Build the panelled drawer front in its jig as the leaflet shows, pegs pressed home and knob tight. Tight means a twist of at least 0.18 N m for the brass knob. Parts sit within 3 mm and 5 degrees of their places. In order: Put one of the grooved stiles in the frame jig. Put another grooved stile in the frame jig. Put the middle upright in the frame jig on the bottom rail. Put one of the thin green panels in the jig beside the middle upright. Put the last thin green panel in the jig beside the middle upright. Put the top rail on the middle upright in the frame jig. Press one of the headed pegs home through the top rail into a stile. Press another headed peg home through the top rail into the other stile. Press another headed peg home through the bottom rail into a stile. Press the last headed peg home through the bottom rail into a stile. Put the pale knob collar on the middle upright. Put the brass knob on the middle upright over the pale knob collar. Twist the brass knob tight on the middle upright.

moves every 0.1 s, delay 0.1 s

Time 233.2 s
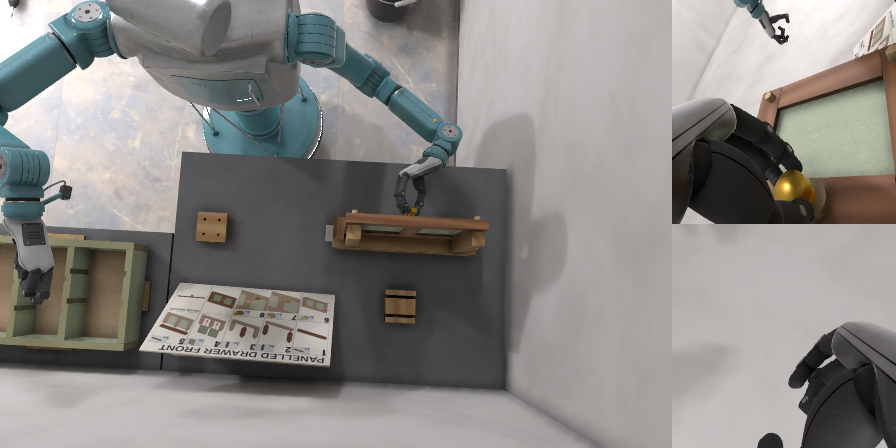C582 R360744251455551427561457433029t516517607i516577608m506544574e316762341 L545824302495499400594534496021t516470624i524434625m505434625e526846397

L500500499497500448500e523484507
L500500500498500454500
L500500500499500464500
L500500500499500475500
L500501500499500482500
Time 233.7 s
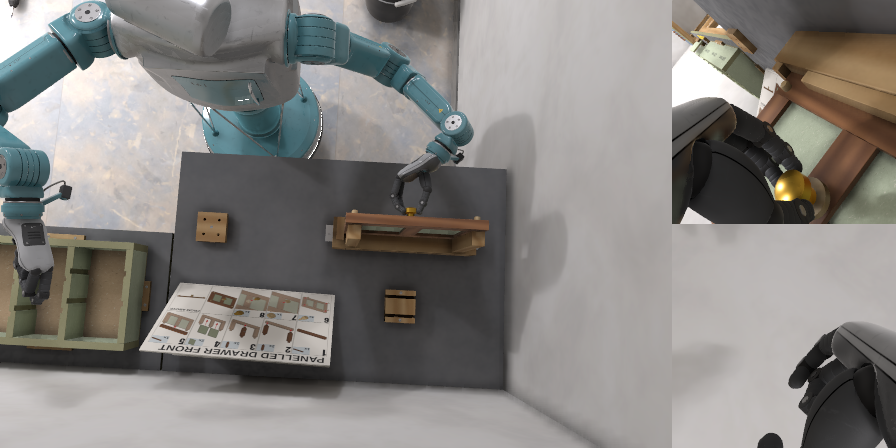C582 R360744251455551427561457433029t516517607i516577608m506544574e316763341 L546824301495499400592461496021t516470624i524435625m505434625e534839402

L500501499499500489500
hold
hold
L500501500501500499500t501470488i497516495
L500501500500500494500
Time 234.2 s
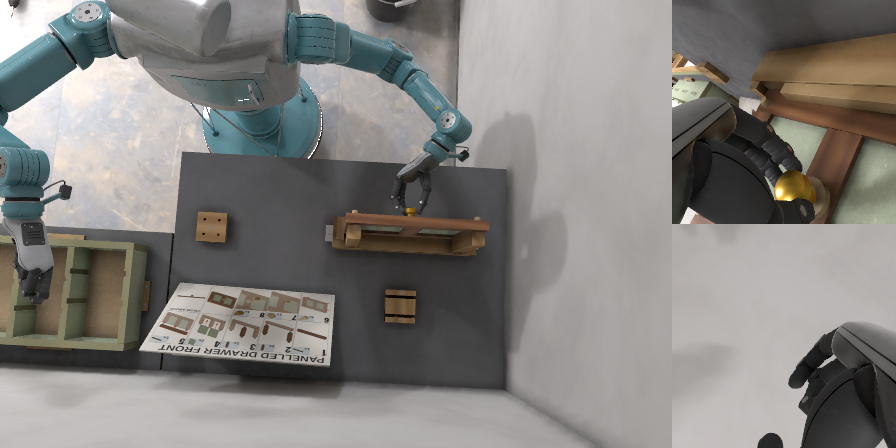C582 R360744251455551427561457433029t516517607i516577608m506544574e316763341 L546824301495499400587450496021t516471624i524434625m505434625e535838403

L500501499500500489500
L500500499500500486500
L500501499499500484500
L500501499499500484500e500499502
L500501499499500485500
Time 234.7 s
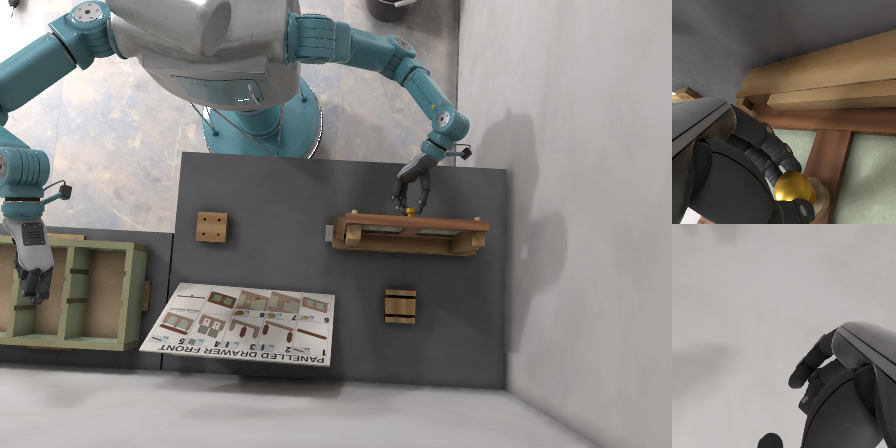C582 R360744251455551427561457433029t516517607i516577608m506544574e316762341 L546824301495499400573432497021t516471624i523434625m505435625e536836404

L500501499499500485500
L500501499499499484500
L500501499500499484500
L500501499500500484500
L501501499499500484500t498469488
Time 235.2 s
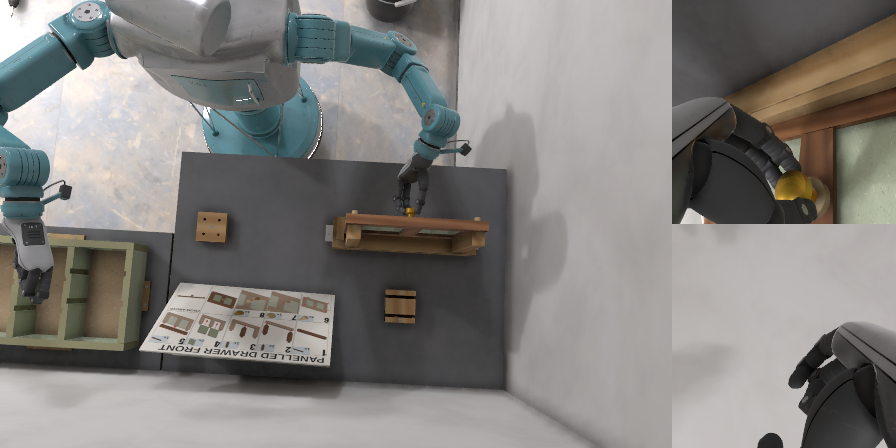C582 R360744251455551427561457433029t516517607i516577608m506544574e316762341 L545823301495500400551414498021t518471624i523434625m505436625e538835406

L501501499499499484500
L500501499499499485500t496469487
L500501499499500486500
L500501499499500491500
L501501499500500496500t494469487m501512494
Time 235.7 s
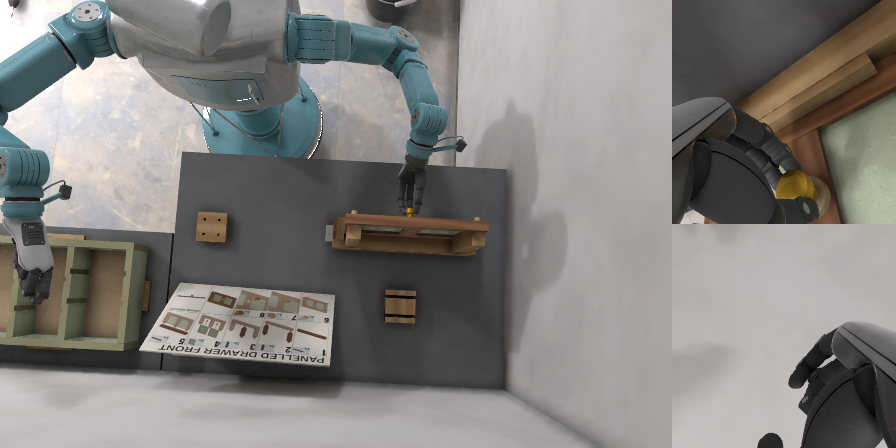C582 R360744251455551427561457433029t516517607i516577608m506544574e316762341 L545823301495499400527404499021t519471624i523434625m505437624e538833409

hold
hold
L500500500
Lt492469487m501511495
hold
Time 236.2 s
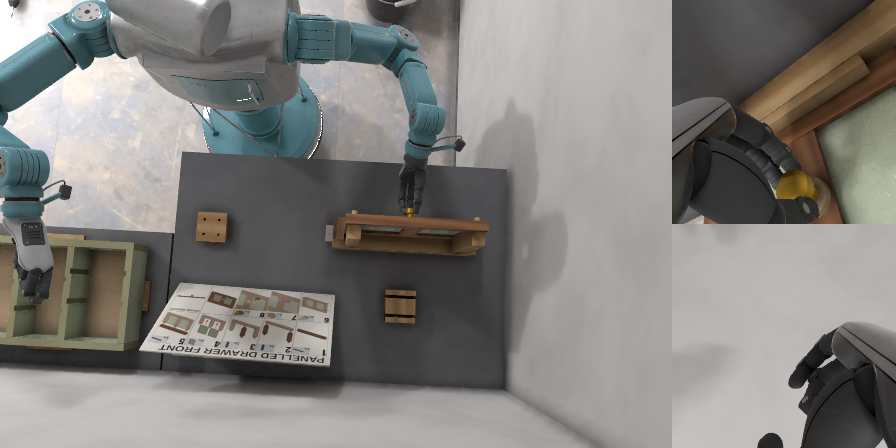C582 R360744251455551427561457433029t516517607i516577608m506544574e316762341 L545823301495499400525403499021t519471624i523434625m506436624e538833409

hold
L500500500500500500500
hold
Lt491469487
hold
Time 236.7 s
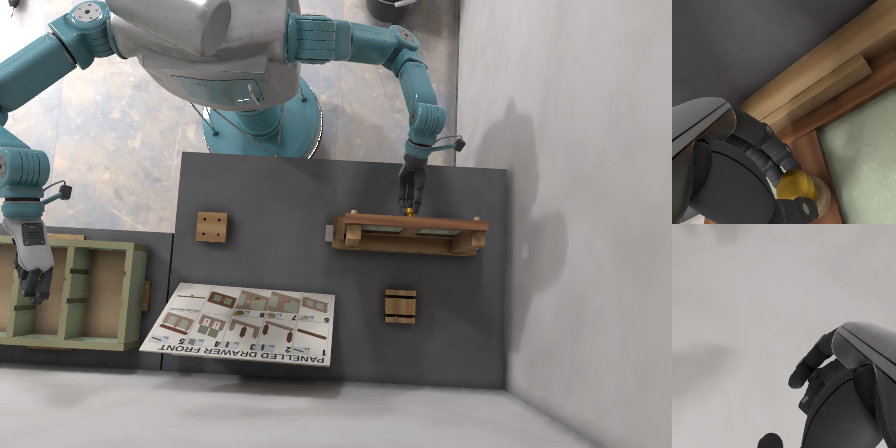C582 R360744251455551427561457433029t516517607i516577608m506544574e316762341 L545823301495499400526404499021t518471624i523434625m506436624e538833409

Lt493478492i499512496m500509496
Lt498493498i500504499m500503499
Lt501501500i500499500m500499500
Lt501501500i500499500
Lt500501500i499498500m500498500
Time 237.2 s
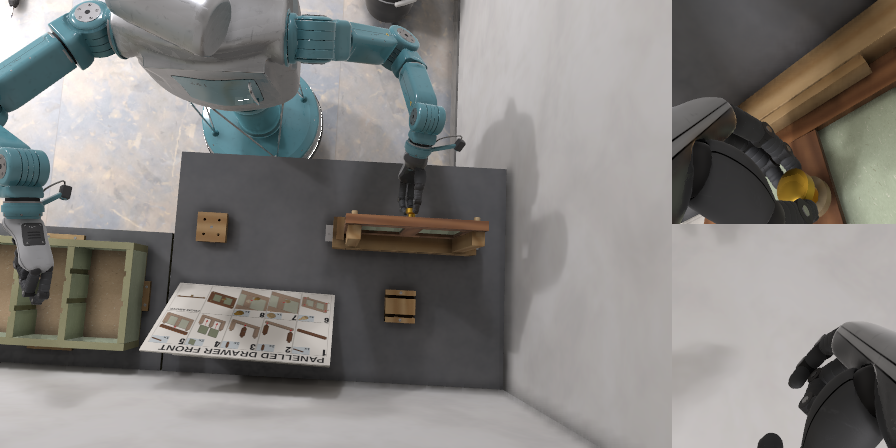C582 R360744251455551427561457433029t516517607i516577608m506544574e316762341 L545823301495499400526403499024t519473624i523432625m506435625e538833409

Lt500502500i499498500m500498500
Lt499506500i500494500m500493500
Lt497509500i501493500m500490500
Lt497506500i501495500m500493500
hold
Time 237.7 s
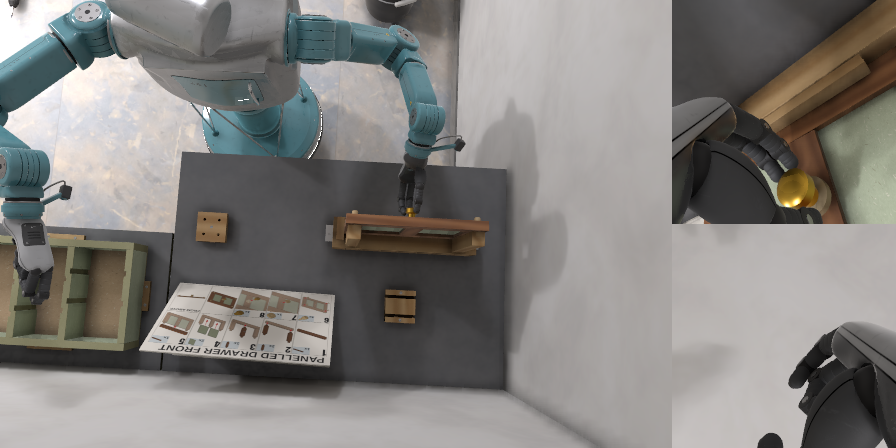C582 R360744251455551427561457433029t516517607i516577608m506544574e316762341 L545823301495499400525403499042t516482624i524424625m506425625e538833409

hold
Lt499500500
hold
Lm500500501
hold
L500500502
L501501510500500499500
L502501519t500503500i500497500m500497500
L502500527t500509500i500491500m500491500
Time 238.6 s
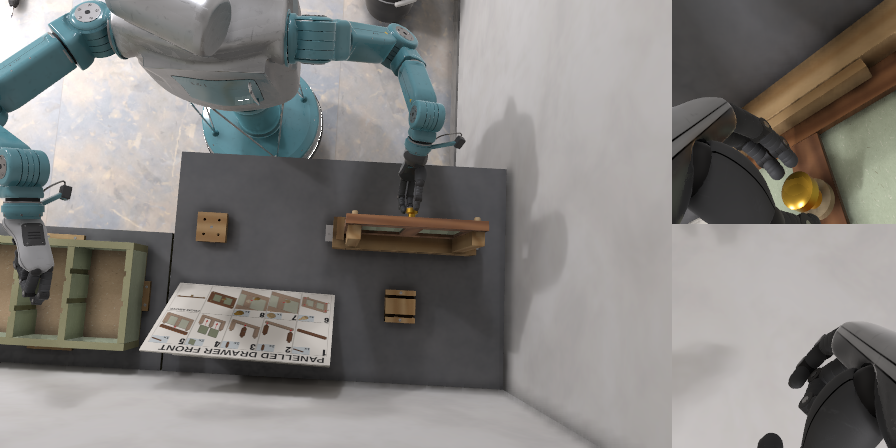C582 R360744251455551427561457433029t516517607i516577608m506544574e316762341 L546824307495499400525403499045t515483624i524423625m506423626e536834412

L502497533
L502492541
L502488545
L502486545
L502487540
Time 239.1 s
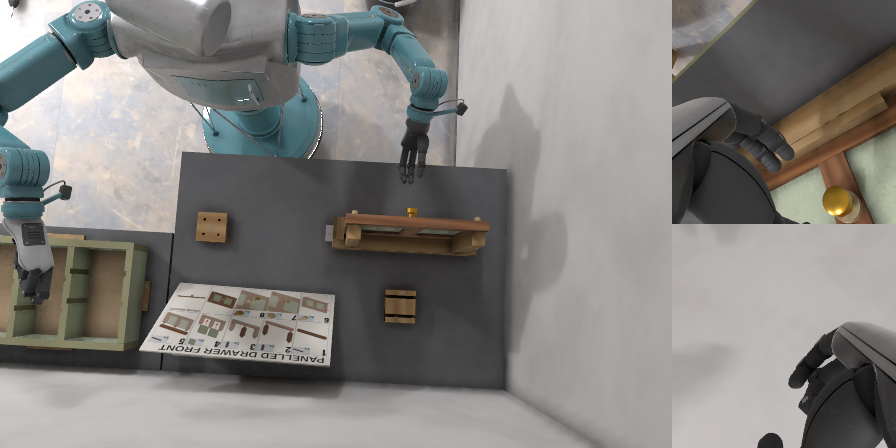C582 R360744251456551427561457433029t516517607i516577608m506544574e316762341 L547819327495500400525403499059t515490624i524416625m506416626e527834426

L501491530
L501494520
L501497510
hold
hold
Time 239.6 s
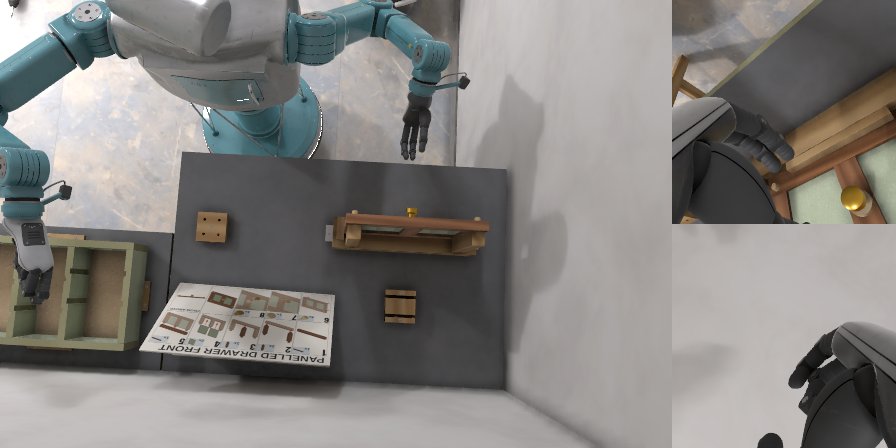C582 R360744251455551427561457433029t516517607i516577608m506544574e316762341 L547816336495500400524403499060t515490624i524416625m506416626e523833431

hold
hold
hold
hold
hold
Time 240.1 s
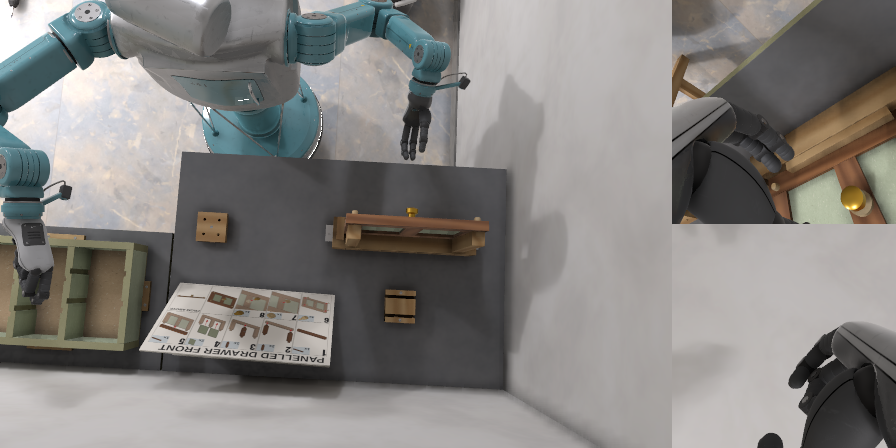C582 R360744251455551427561457433029t516517607i516577608m506544574e316762341 L547816336495499400525403499060t515490624i524416625m506416626e523833431

hold
hold
hold
hold
hold
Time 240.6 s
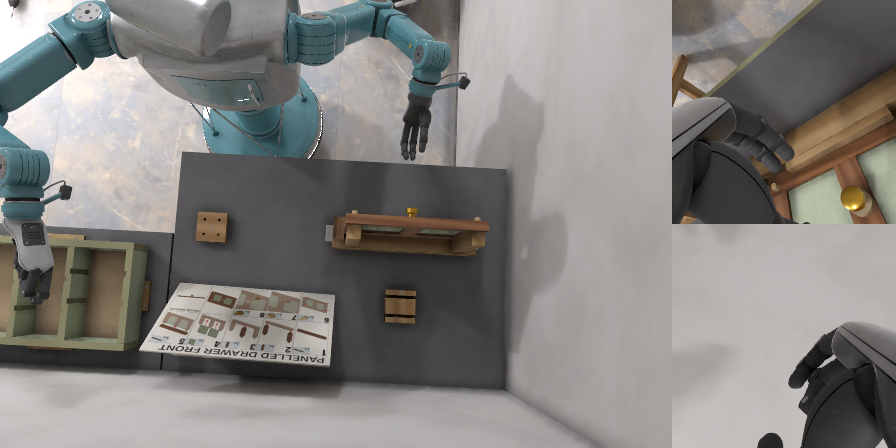C582 R360744251455551427561457433029t516517607i516577608m506544574e316762341 L547816336495499400525403499060t515490624i524416625m506416626e523833431

done
